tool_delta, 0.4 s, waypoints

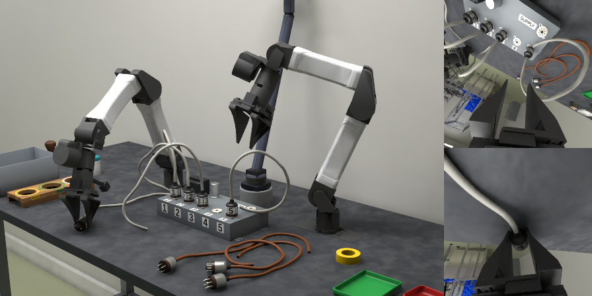R -396 678 1789, -9 91 -41, 98 1 -20, 31. L 55 449 1771, -45 84 -29, 80 25 -54, 39. Camera 692, 0 25 97, 100 2 0

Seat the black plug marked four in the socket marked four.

R496499492499501498490 L500500500
